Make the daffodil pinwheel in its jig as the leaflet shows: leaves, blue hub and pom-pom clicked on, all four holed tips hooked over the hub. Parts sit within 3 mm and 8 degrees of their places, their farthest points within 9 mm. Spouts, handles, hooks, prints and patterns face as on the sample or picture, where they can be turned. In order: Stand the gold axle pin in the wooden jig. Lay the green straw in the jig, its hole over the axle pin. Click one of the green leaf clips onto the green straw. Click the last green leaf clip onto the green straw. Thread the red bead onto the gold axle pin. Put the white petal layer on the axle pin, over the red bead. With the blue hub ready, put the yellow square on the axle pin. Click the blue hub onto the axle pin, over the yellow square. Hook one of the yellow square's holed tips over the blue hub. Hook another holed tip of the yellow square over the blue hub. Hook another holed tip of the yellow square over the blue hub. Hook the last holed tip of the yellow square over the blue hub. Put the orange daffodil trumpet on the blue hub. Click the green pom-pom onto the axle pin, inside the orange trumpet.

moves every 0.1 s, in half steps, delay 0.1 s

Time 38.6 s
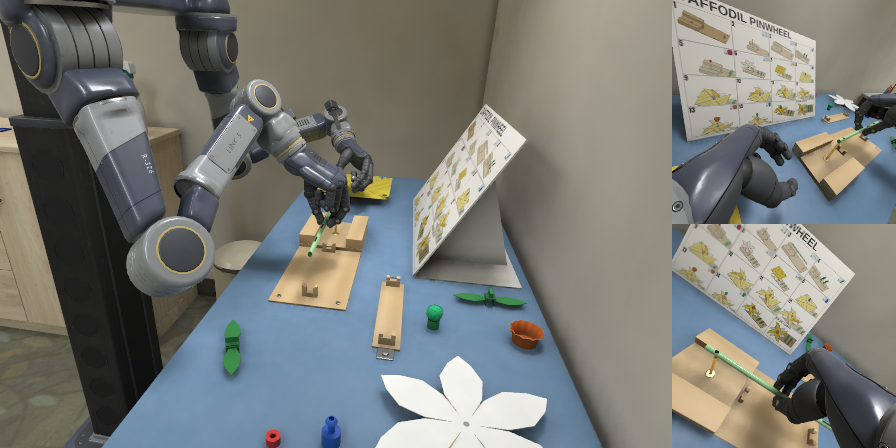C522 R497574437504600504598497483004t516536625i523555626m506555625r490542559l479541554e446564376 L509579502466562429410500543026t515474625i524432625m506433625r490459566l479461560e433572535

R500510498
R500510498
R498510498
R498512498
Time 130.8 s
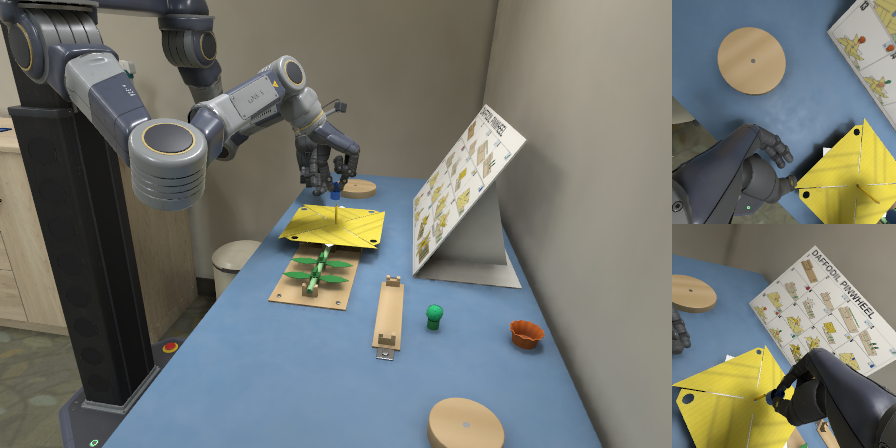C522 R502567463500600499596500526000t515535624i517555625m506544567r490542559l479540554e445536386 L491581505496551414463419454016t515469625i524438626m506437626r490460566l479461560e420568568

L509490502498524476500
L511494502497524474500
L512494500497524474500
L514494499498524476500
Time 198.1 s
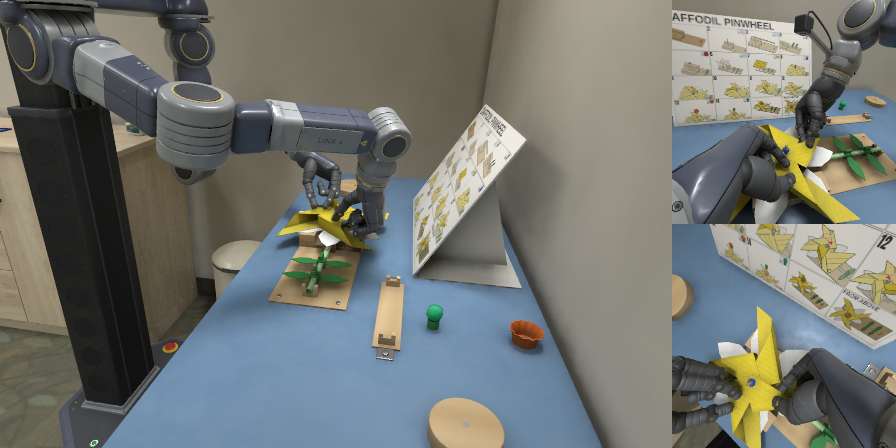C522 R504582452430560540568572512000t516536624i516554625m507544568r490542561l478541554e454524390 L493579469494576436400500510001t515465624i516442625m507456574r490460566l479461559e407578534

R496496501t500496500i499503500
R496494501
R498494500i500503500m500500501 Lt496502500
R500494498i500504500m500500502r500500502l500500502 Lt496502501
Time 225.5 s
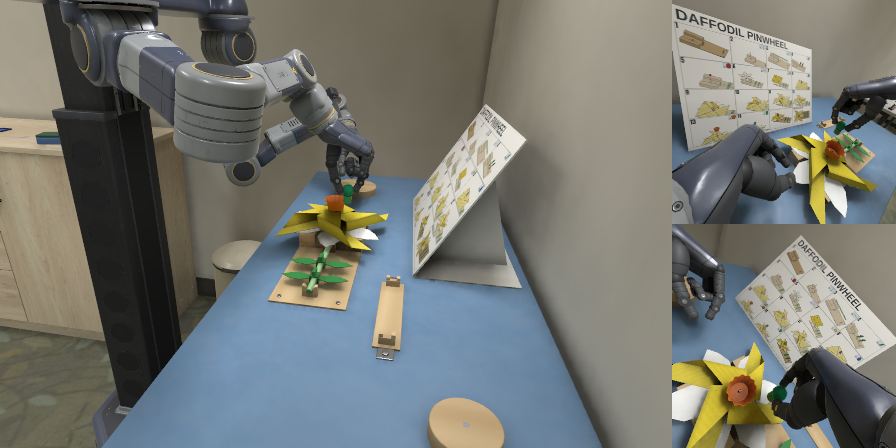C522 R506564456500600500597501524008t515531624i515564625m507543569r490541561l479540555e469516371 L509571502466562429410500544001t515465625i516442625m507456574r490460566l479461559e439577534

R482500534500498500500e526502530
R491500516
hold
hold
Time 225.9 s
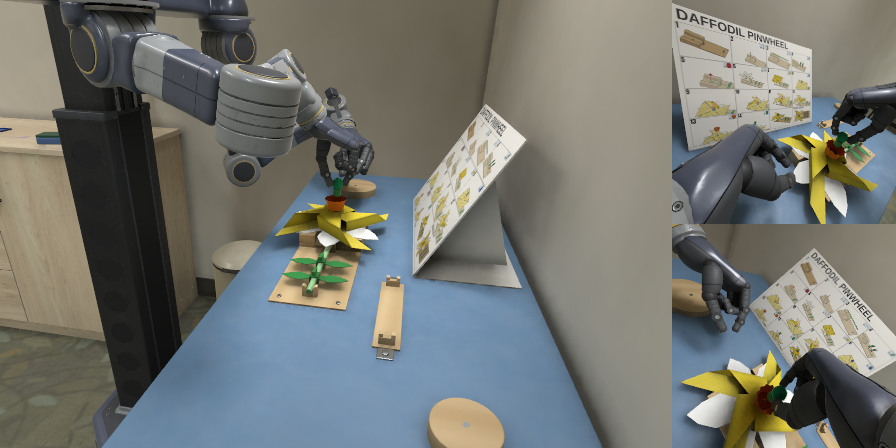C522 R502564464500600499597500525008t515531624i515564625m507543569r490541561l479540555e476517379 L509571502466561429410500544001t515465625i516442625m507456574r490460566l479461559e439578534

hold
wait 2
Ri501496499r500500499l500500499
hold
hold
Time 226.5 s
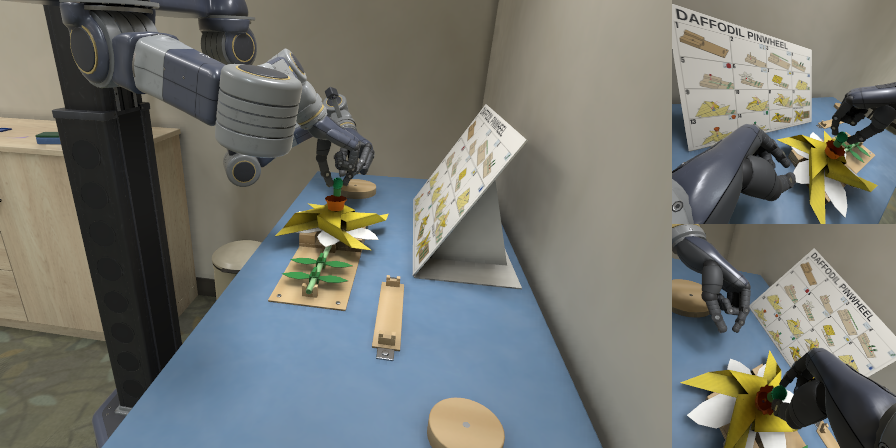C522 R502564464500600500597501525008t515531624i515564625m507543569r490541561l479540555e476517379 L509571502466562429410500544001t515465625i516442625m507456574r490460566l479461559e439578534

R494506501499500496500
R492512501497500493500
R492516501495500493500
R494518501497500493500
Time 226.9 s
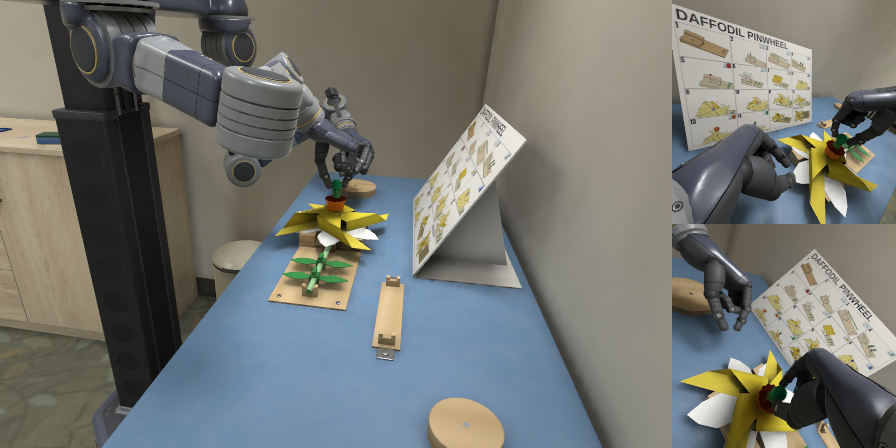C522 R502566465502600499597498526007t515531624i516564625m507543569r490541561l478540555e476517379 L509571502466562429410500544001t515465625i516442625m507456574r490460566l479461559e439578534

R496516501
R498512498
R498510498
R498510500498500500500
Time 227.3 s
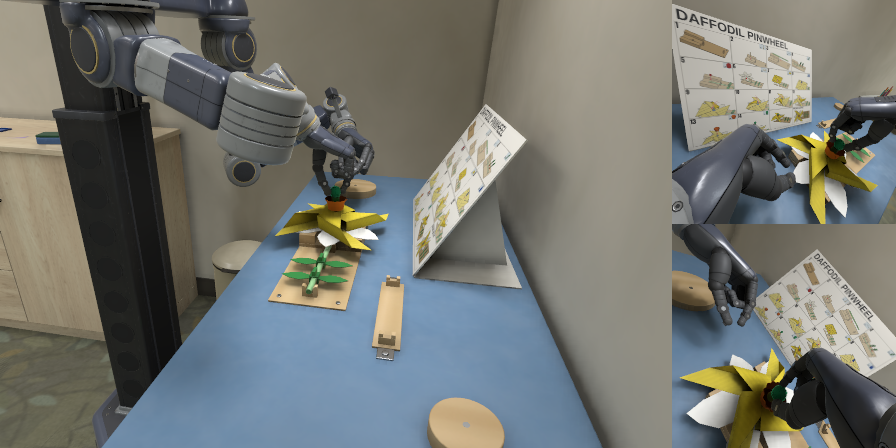C522 R501569465505600497597495526007t515531624i516564625m507543569r490541561l478540555e476519380 L509571502466562429410500544001t515465625i516442625m507456574r490460566l479461559e439578534

R498506500
hold
hold
hold
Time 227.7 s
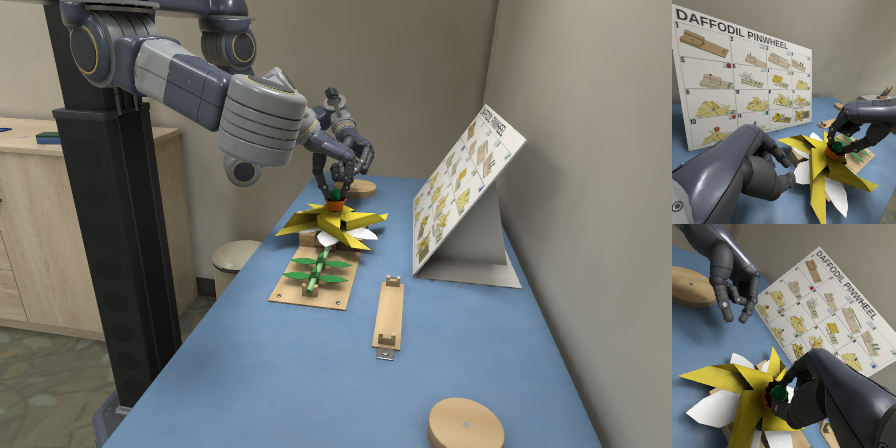C522 R501571465505600496597496526007t515531624i516564625m507543569r490541561l478540555e476520381 L509571502466562429410500544001t515465625i516442625m507456574r490460566l479461559e439578534

hold
hold
hold
Rt500502500i500498500
Rt501500500i500499500
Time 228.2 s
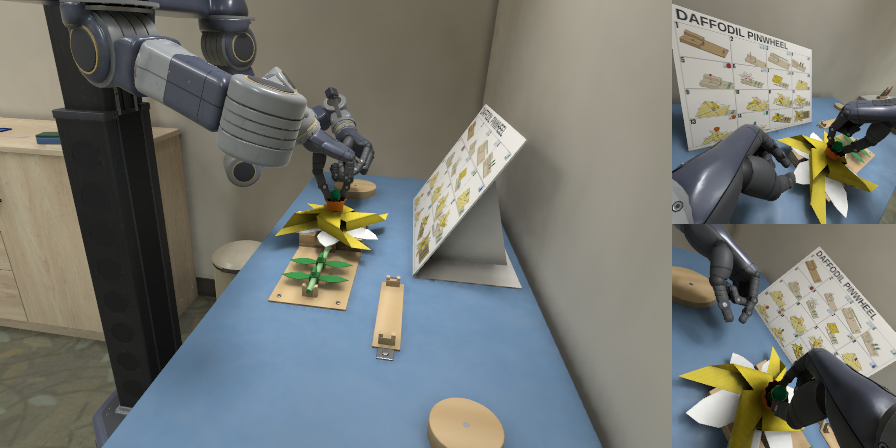C522 R501571465505600496597496526007t515531624i516564625m507543569r490541561l478540555e476520381 L509571502466562429410500544001t515465625i516442625m507456574r490460566l479461559e439578534

Rt500498500i500502500
Rt500497500i500503500
Rt500497500i500504500
hold
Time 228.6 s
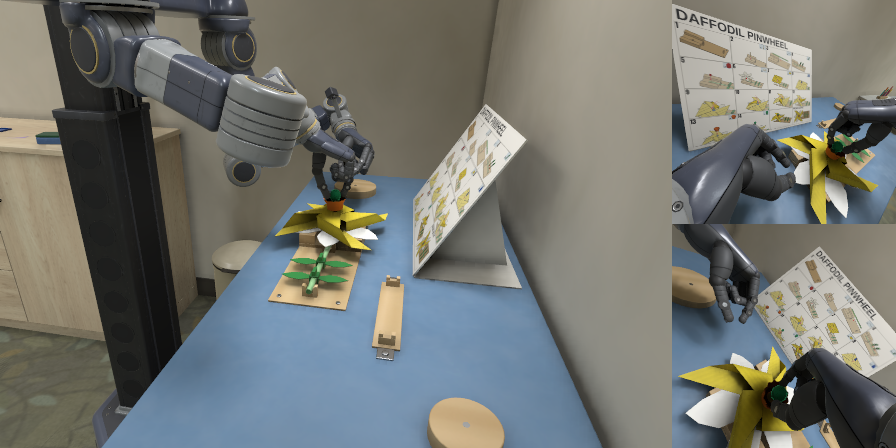C522 R501571465505600496597496526010t515529624i516566625m507543569r490541561l478540555e476520381 L509571502466562429410500544001t515465625i516442625m507456574r490460566l479461559e439578534

Rt500498500
hold
Rt500498500i500499500m500500502r500500501l500500501
Ri499500500m500500503r500500502l500499502
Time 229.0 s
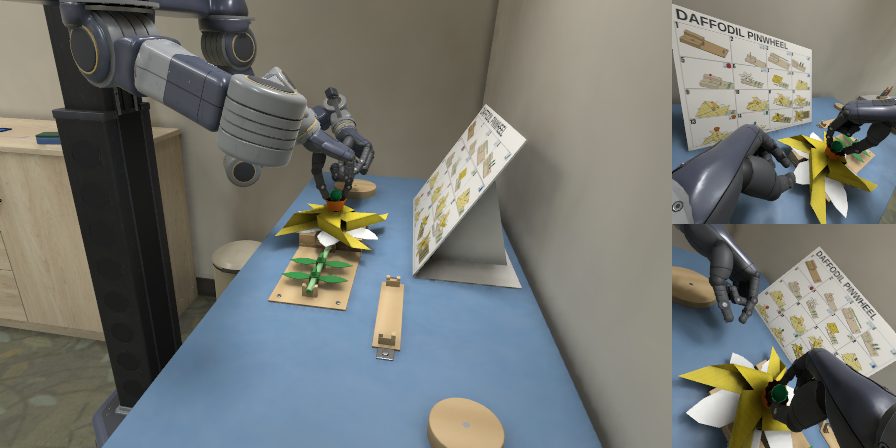C522 R501571465505600496597496526014t515527624i516568625m507543569r490541561l478540555e476520381 L509571502466562429410500544001t515465625i516442625m507456574r490460566l479461559e439578534

R498492500t500498500m500499503l501498503
R498482500m500500502r500500502l501499503
R500476498503500504500t500509500i500492500m500501503r500499504l500500503
R502478498508500509500t501505499i501495499e491486485
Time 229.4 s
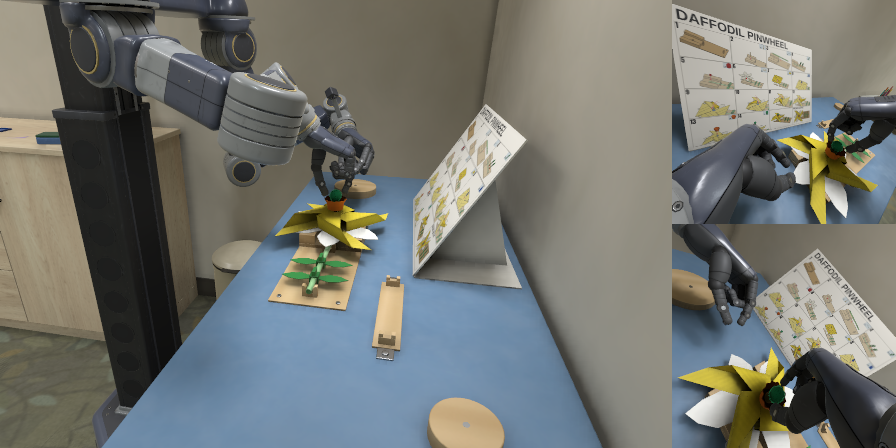C522 R501568465504600497597497526013t515527624i515567626m507543572r490541564l479539558e476519380 L509571502466561429410500544001t515465625i516442625m507456574r490460566l479461559e439578534

R504486499508500509500t502520494i503481494m500500499r499500500l500501499
R502494500t500503500i501496500m500500501r500500501l501500500
Rt499498502i499502502
Rt499495503i499504503r500500501
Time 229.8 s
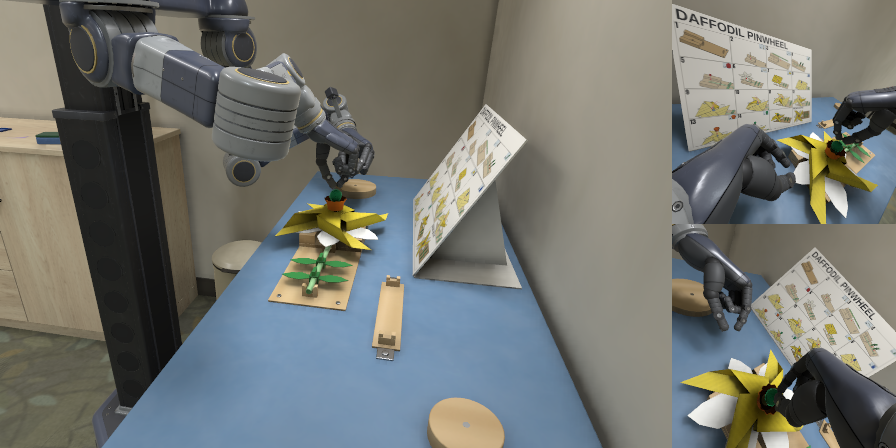C522 R502566464500600500597500526000t516538623i517556624m507543573r490540566l479539559e475518378 L509571502466562429410500544001t515465625i516442625m507456574r490460566l479461559e439578534

Rt500504499i500496499
Rt502524491i504476490m500500497r500500498l500500498
Rt501509498i501492498m500500499r500500499l500501500
Rt502515494i502487494m500500497r500500498l500501498
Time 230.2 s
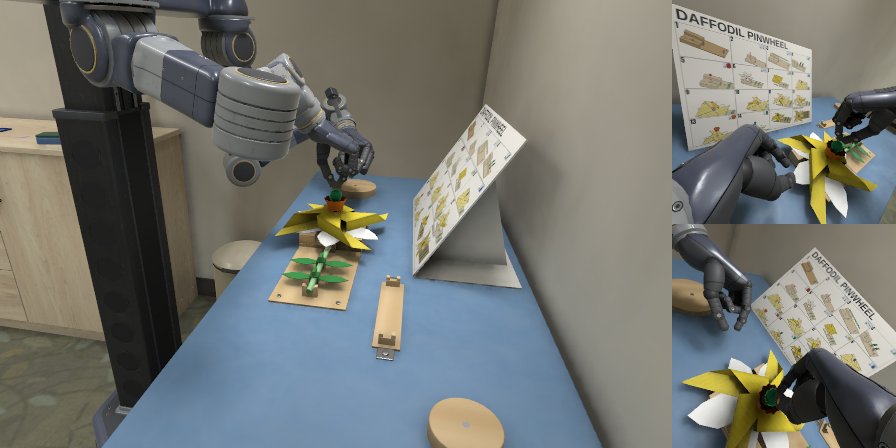C522 R502566465500600500597500526000t515541623i517552624m507544573r490540565l479539558e475518378 L509571502466562429410500544001t515465625i516442625m507456574r490460566l479461559e439578534

Rt500494502i498506502m500500502r500500501l500500501
Rt500493502i499507502
hold
Rl500500501
hold
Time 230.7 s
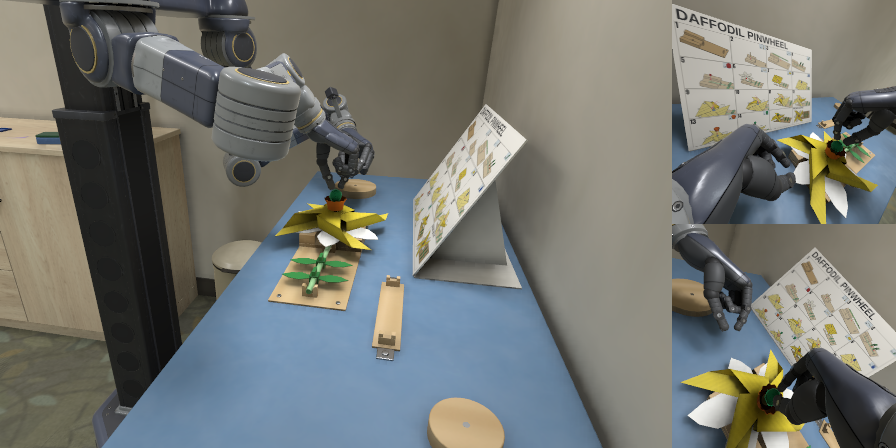C522 R502566465500600500597500526001t515535624i516559626m507544575r490540566l479539559e475518378 L509571502466562429410500544001t515465625i516442625m507456574r490460566l479461559e439578534

Rt500501500i500499500
R498502498t500501500
R498506498
R498510498
R498512498
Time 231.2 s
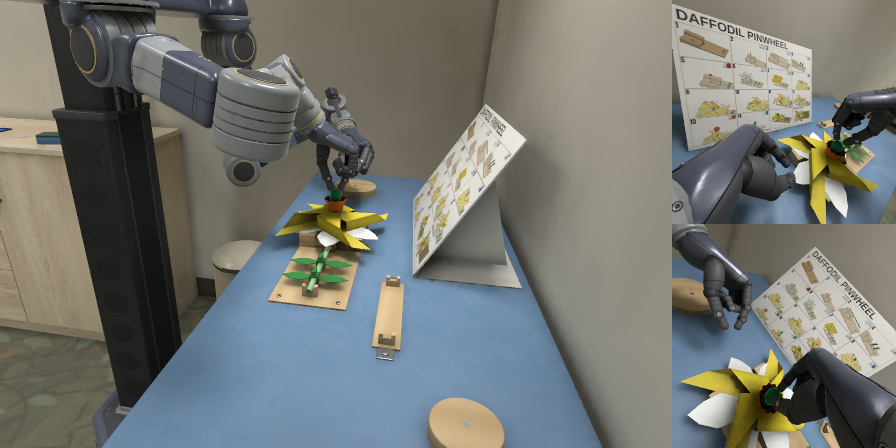C522 R502567464500600500597500526000t515536624i516558626m507544575r490540566l479539560e475518378 L509571502466562429410500544001t515465625i516442625m507456574r490460566l479461559e439578534

R498512500
R496516501
R496520501i499500500
R498522498
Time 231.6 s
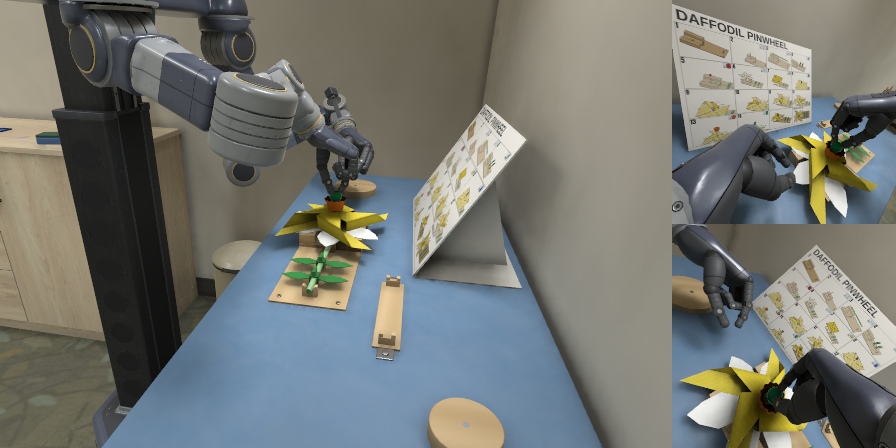C522 R502569464501600501597499526000t515536624i516558625m507544575r490540566l479539560e474520378 L509571502466562429410500544001t515465625i516442625m507456574r490460566l479461559e439577534

R498522498
R495522497
R495520497
R495514497
R496508499
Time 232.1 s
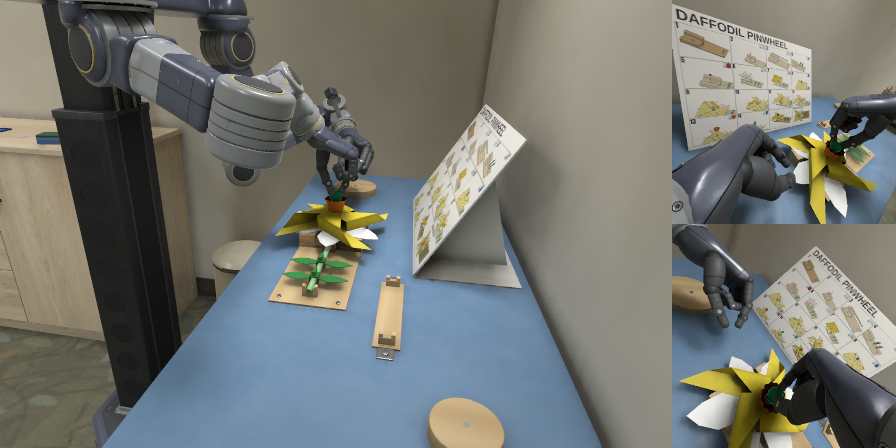C522 R502569464501600501597498526000t515536624i516558625m507544575r490540566l479539560e474520378 L509571502466562429410500544001t515465625i516442625m507456574r490460566l479461559e439577534

R496500499t501500500
R496494499t501490500i499510500
R498490500t501486500i499514500
R498490500i499513500
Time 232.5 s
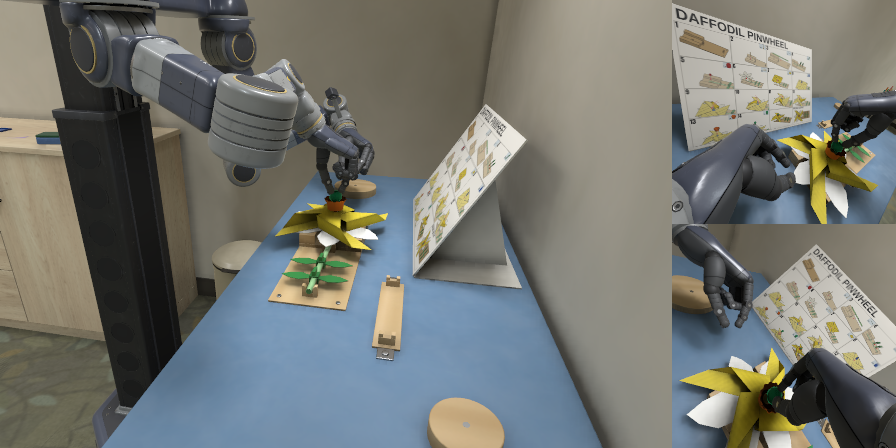C522 R502568464500600500597500525003t515534624i516560625m507544575r490540566l479539560e474520378 L509571502465562429410500544001t515465625i516442625m507456574r490460566l479461559e439578534

Rt500496500i500504500
Rt499501500i500499500
hold
R498502500
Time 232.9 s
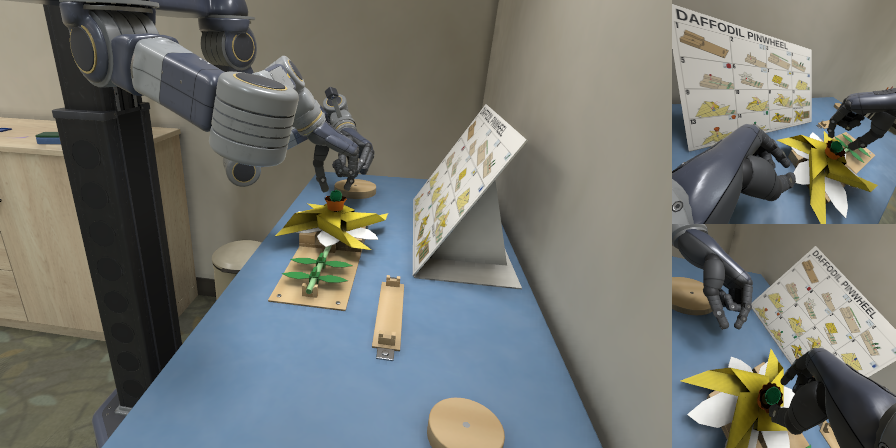C522 R502567464500600500597500526018t515524624i515570626m507544575r490540566l479539560e474519378 L509571502466562429410500544001t515465625i516442625m507456574r490460566l479461559e439578534

R498506500i500499500
R498508500e500498500
R498510500
R498512500
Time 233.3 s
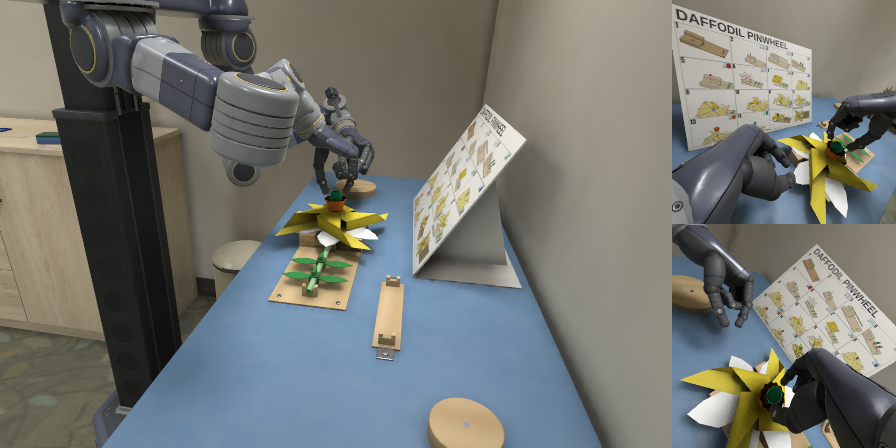C522 R502569464500600500597500526017t515524624i515569626m507544575r490540566l479539560e474519378 L509571502466562429410500544001t515465625i516442625m507456574r490460566l479461559e439577534

R498510500
R498506500
hold
hold
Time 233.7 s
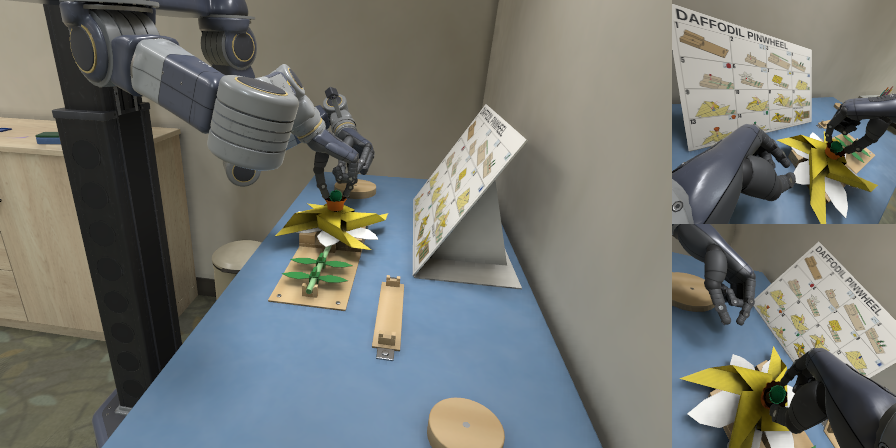C522 R502570464500600500597500526017t515524624i515569626m507544575r490540566l479539560e474520378 L509571502466562429410500544001t515465625i516442625m507456574r490460566l479461559e439577534

hold
Rt500505500i500494500
hold
Rt500505500i500494500
Rt500505500i500494500
Rt500502499i500496499
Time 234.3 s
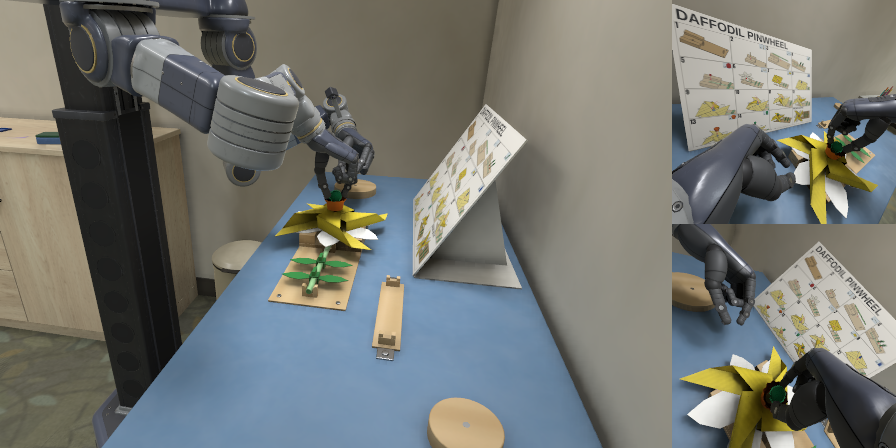C522 R502570464500600500597500526010t515529625i515564626m507544575r490540566l479539560e474520378 L509571502466562429410500544001t515465625i516442625m507456574r490460566l479461559e439577534

Rt501505498i501494498m500500497r500501498l500500498
Rr500500497
Rt501508498i501493498m500500497r500500497l501500497
Rm500500497r500500497
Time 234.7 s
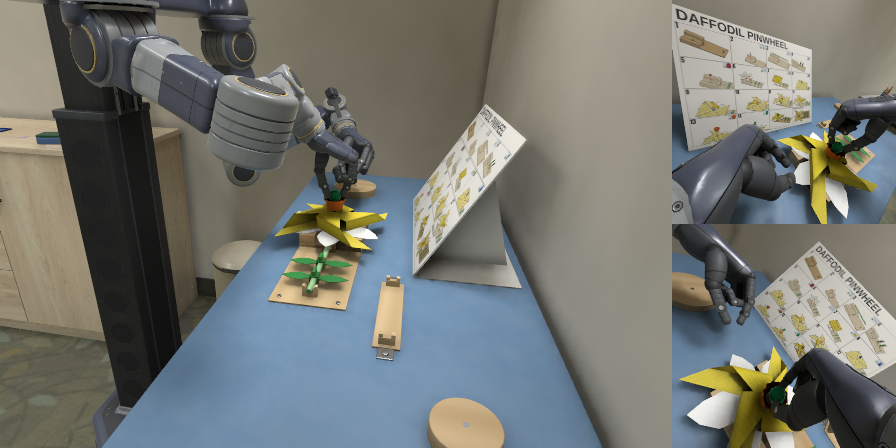C522 R502570464500600500597500526009t515529624i515562625m507544572r490540564l478539558e474520378 L509571502466562429410500544001t515465625i516442625m507456574r490460566l479461559e439577534

Rt500507499m500500497r500500497l501501498
Rm500500497l500500498
hold
R500496500m500500497r500501498l500501498
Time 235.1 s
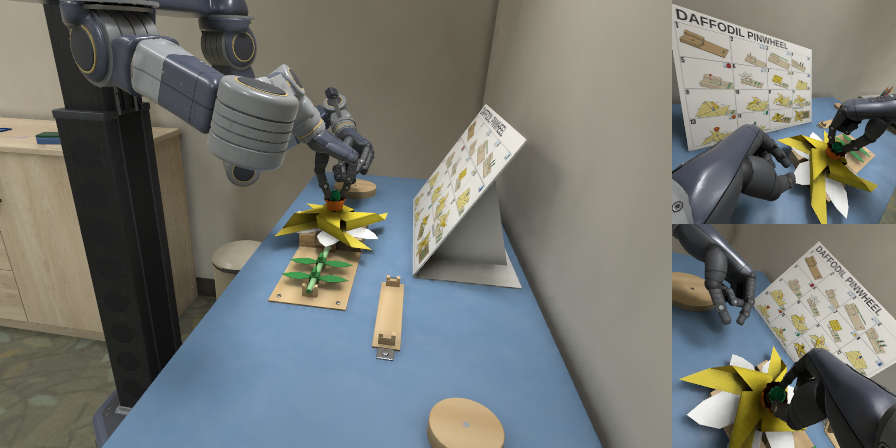C522 R502570464500600500597500526007t515530624i515561625m507544569r490540561l479540555e474520378 L509571502466562429410500544001t515465625i516442625m507456574r490460566l479461559e439577534

R500494500
R500494500
R500496500
hold
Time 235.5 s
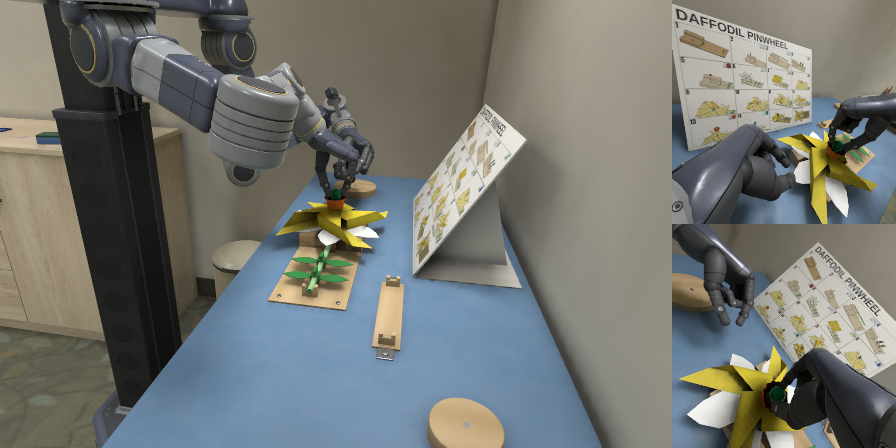C522 R502570464500600500597500526007t515531624i515561625m507544566r490541559l479541553e474520378 L509571502466562429410500544001t515465625i516442625m507456574r490460566l479461559e439577534

hold
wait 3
R498500498
R500502498
hold
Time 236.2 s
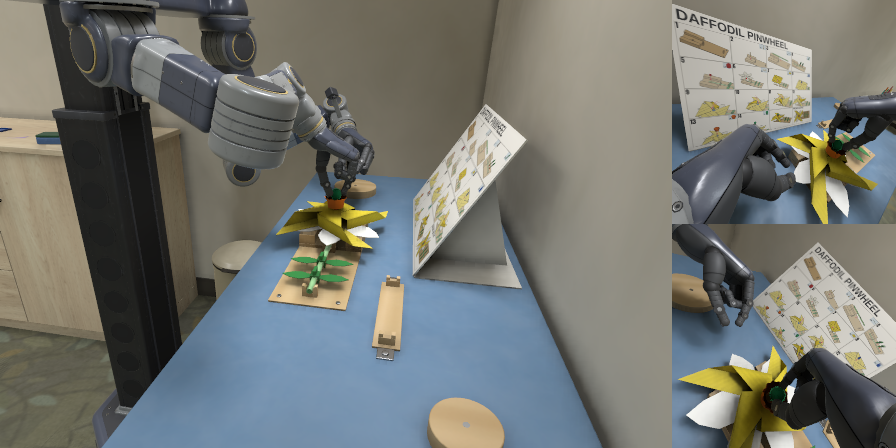C522 R502570464500600500597500526007t515531624i515561625m507544566r490541559l479541553e474520378 L509571502466562429410500544001t515465625i516442625m507456574r490460566l479461559e439577534

R500502498t501504499i501496499
Rt500501500i500499500
R498502500t500499500i500501500
R498500500t500498500i500502500
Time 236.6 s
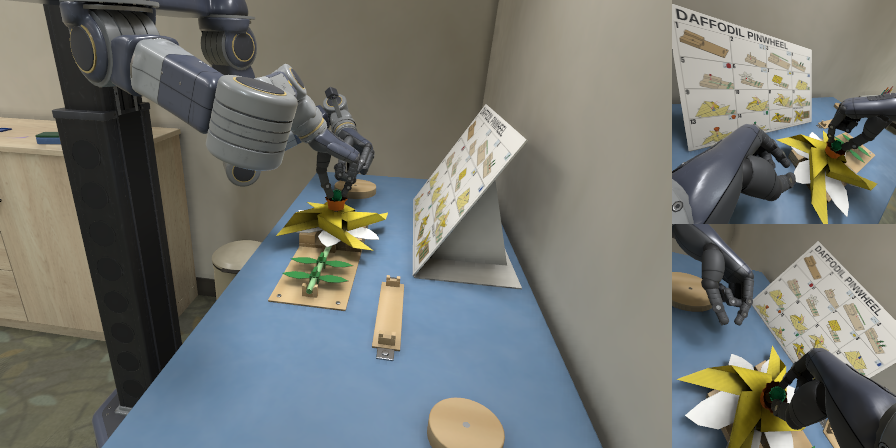C522 R502570464500600500597500526007t515531624i516561625m507544566r490541559l479541553e474520378 L509571502466562429410500544001t515465625i516442625m507456574r490460566l479461559e439577534

R498498500t500497500i500503500
Rt500496500i500504500
Rt500495500i499506500m500499503r500500502l500499502
Rm500498504r500498503l500499504
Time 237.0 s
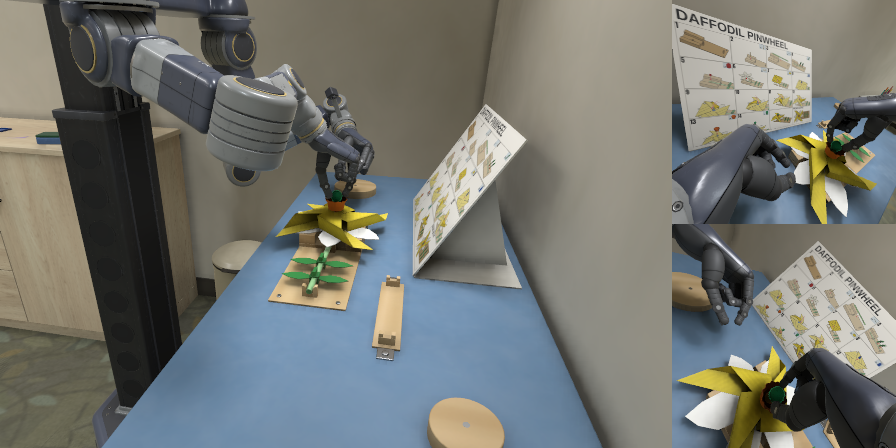C522 R502570464500600500597500526013t515527624i516565625m507544566r490541559l479541553e474520378 L509571502466562429410500544001t515465625i516442625m507456574r490460566l479461559e439577534

Rm500498504r500498503l500499504
R498496500m499499503r500499503l500499504
R498486500l500500502
R494476499t500505500i500495500m499502504r499501503l500500502
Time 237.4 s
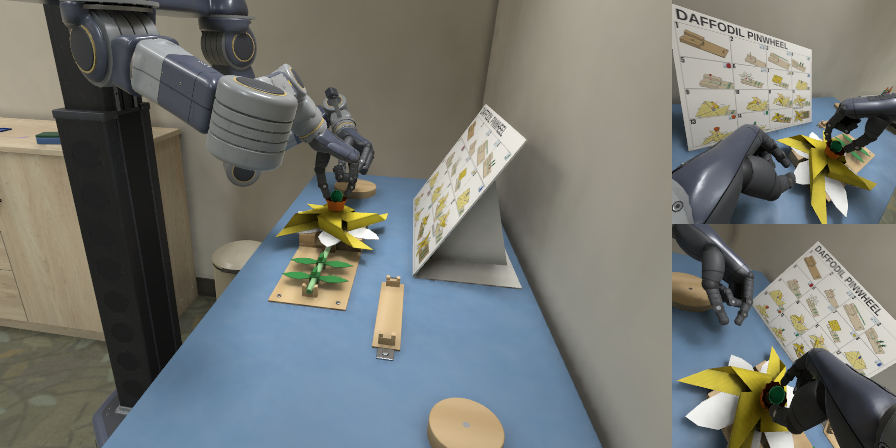C522 R502570464500600500597500526017t515524624i515569625m507542571r491539563l478539558e474520378 L509571502466562429410500544001t515465625i516442625m507456574r490460566l479461559e439577534

R472474491500502500500m500502503e499484496
R448480483500508500500t500505500i500494500r500501502e497490493
R426500475500512500500t500504500i501494500e490508492
R411522472500514500500t500504500i501494500e489522494
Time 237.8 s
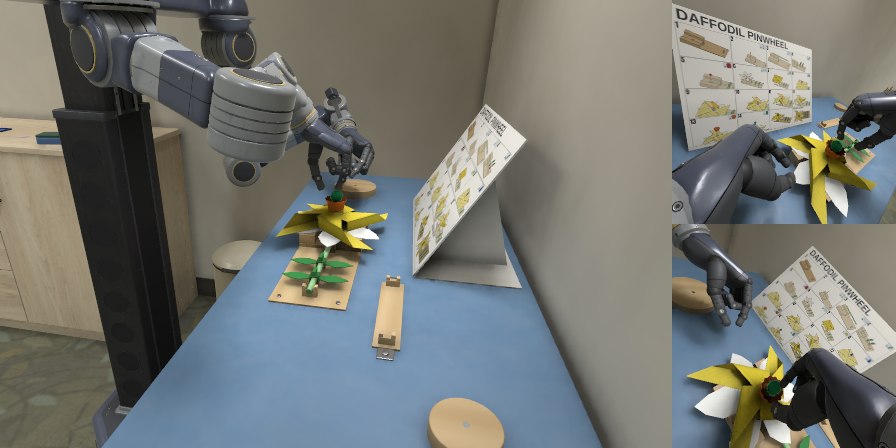C522 R497565462500600500597500523011t515529624i515565626m506543574r490540566l478539560e474518377 L509571502466561429410500544001t515465625i516442625m507456574r490460566l479461559e439578534

R405534469498514500500t500504500i501494500
R407536471498514500500t500504500
R420532476500512500500t500504500i500497500
R436532482500510500500t500501499i500497499e501528514
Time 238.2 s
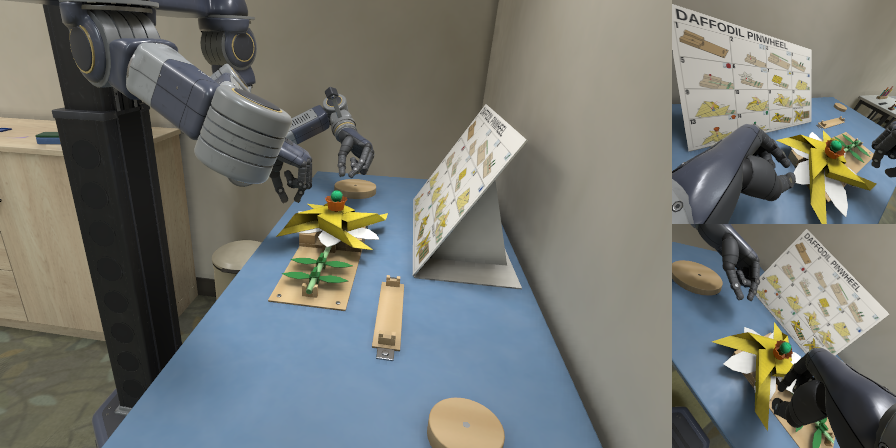C522 R477572455501600500599499512003t515533624i516558626m506544574r490540566l478539560e471525377 L509571502466562429410500544001t515465625i516442625m507456574r490460566l479461559e439578534

R459538487t500506498i501493498m500500499r500500499l501500499
R481540495498502500500t500502500i500498500m500500501r499500500l501500500
R493542497t501506499i501495499m500500499r500500499l500500499
R498542498t501509497i502491496m500500497r500500497l500500497
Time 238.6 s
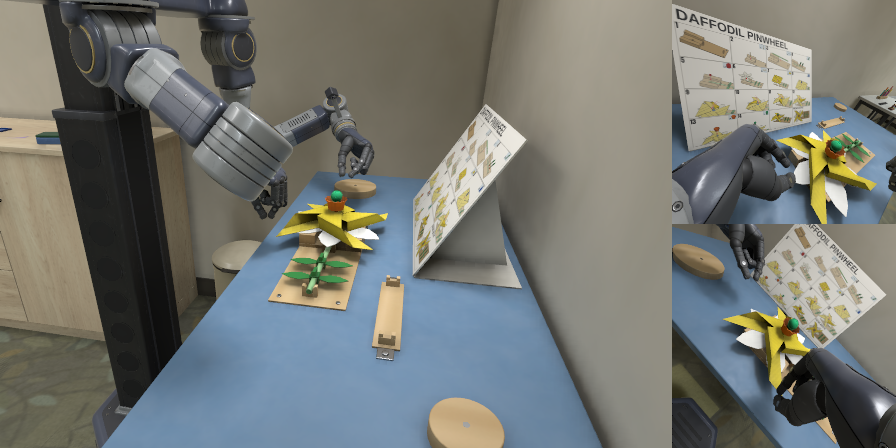C522 R467580453501600500600499507000t515538623i517553625m506544574r490540566l479539559e471530379 L509571502466562429410500544001t515465625i516442625m507456574r490460566l479461559e439578534

R499532496t500499501i500504501m500500501r500500501l500499500
R501520494i499505501m500500502l500500501
R504510489m500500502r500500502
R506502487e495478483
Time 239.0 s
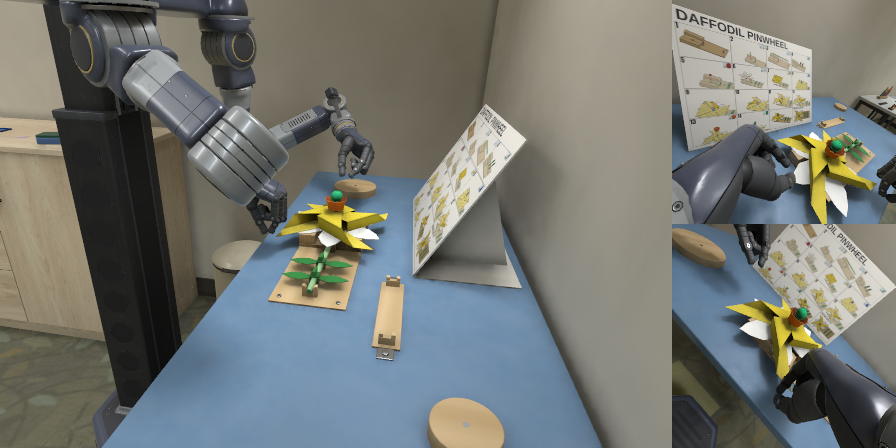C522 R467587451501600500600499507000t515538624i517555625m506544574r490540566l478539559e469529377 L509571502466562429410500544001t515465625i516442625m507456574r490460566l479461559e439578534

R504498487e497476486
R500500492
R500500498
hold
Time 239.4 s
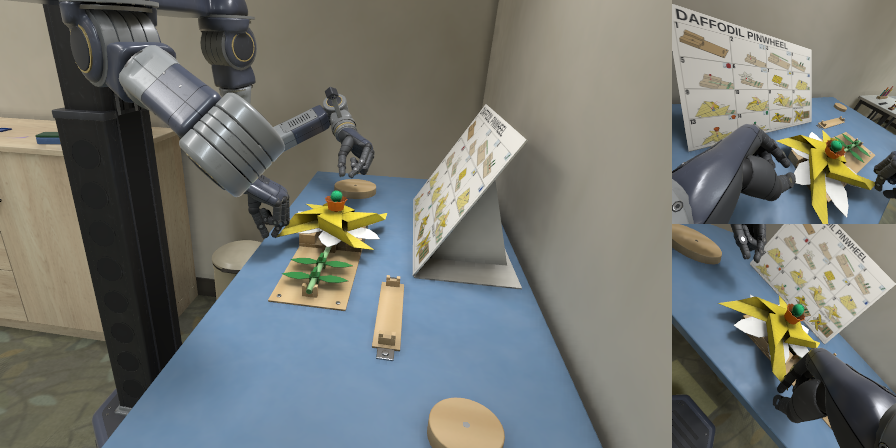C522 R468587449501600500600499507000t515537625i516556625m506544575r490540566l478539559e469526375 L509571502466562429410500544001t515465625i516442625m507456574r490460566l479461559e439577534

hold
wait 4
R490496500 L493490507504500499500t500508500i499492500
R484494501500500502500 L486480515507500497500t500516500i499483500
R486486492500498510500 L477464529513500493500t500523500i500477500
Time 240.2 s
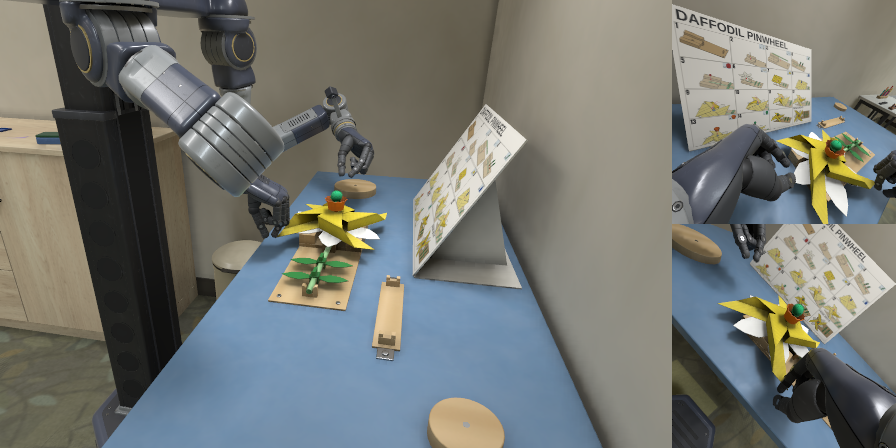C522 R468587449501600500600499507000t515537625i516556625m506544575r490540566l478539559e469526375 L509570502466562430410500544003t515467625i516440625m507456574r490460566l479461559e439577534

R492476479497496519500 L467448543519500490500t500526500i500474500
R498468466497496525500 L464442547522500488500t500527500i500474500
R504462457499494527500t499496500i499505500 L465444543522502490500t500524498i500478498
R517452448502492520500t500487500i499513500 L473458531517502493500i500487497e521490545
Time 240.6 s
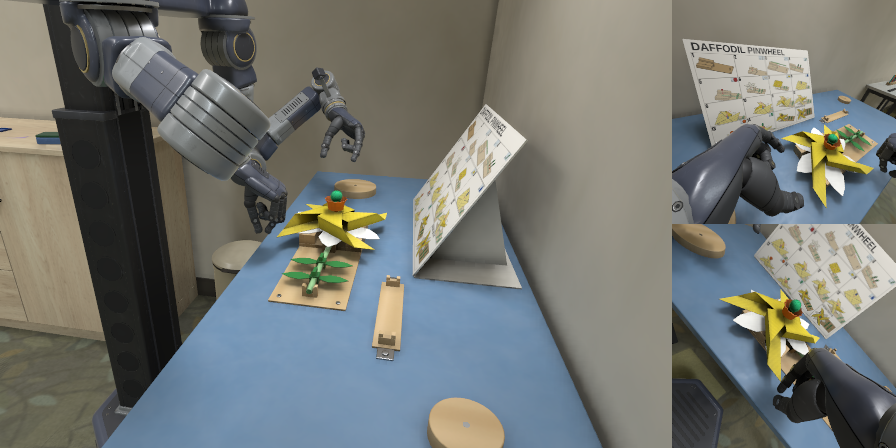C522 R466581443485599498598515510000t515537625i516556625m506544575r490540566l478539559e460512363 L502559512472575440410501544058t515502625i515403626m507456574r490460566l479461559e444576541

R530444442504492511500t500480500i499520500 L483476519509502496500e509492535
R537444438505492503500t500475500i499525500 L492488510
R544444439507492495500t500474500i500526500e368430470 L496496503500500500500
R547446438509494492500t500473499i500526499e370466478
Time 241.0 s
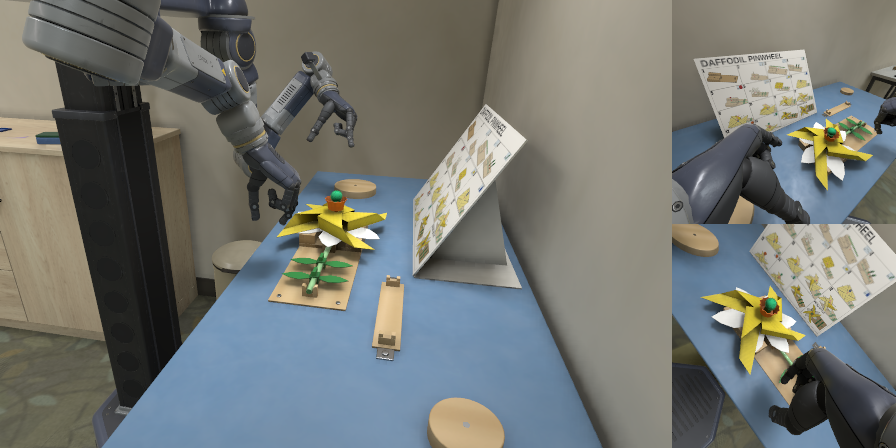C522 R473569430479598500596521517034t515514625i515581626m506544575r490540566l478539559e434489353 L499555516473580446410500544069t515512623i515399625m507456574r490460566l479461559e445575546

R546448439509494492500t500478498i500520498e391478492
R541450446507492493500e416504495
R536456453505494493500e440520497
R524470467503496495500
